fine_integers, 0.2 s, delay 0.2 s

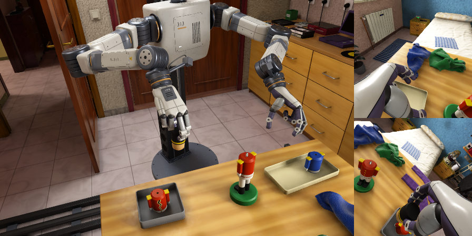R 617 -374 258, 0 0 -100, 99 -10 0, 33, tips 15 23 124, 24 70 125, 6 71 124, -10 43 56, -22 42 50. L 729 -51 194, 23 -55 -80, -90 -43 3, 66, tips 15 -6 124, 24 -88 126, 6 -87 125, -10 -40 66, -21 -39 59. Base. Camera 1168 -683 697, -74 41 -53, 52 85 -7
61744,-37440,25849,23296,21010,-33,3283,1497,2301,12421,2427,7021,12548,648,7147,12424,-980,4298,5561,-2218,4208,5042,72881,-5084,19363,22720,-14218,7254,6635,1488,-612,12450,2420,-8764,12558,635,-8732,12531,-954,-4024,6623,-2137,-3937,5908,0,0,0

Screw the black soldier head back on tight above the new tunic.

61814,-37301,25913,23295,21013,-24,1754,1561,3599,12124,2321,6361,12425,650,6523,12223,-988,4314,5535,-2188,4210,5043,72771,-14788,18838,20477,-14056,9390,6606,1492,-607,12450,2418,-8781,12557,628,-8692,12530,-959,-3995,6599,-2155,-3951,5859,-1,1,2
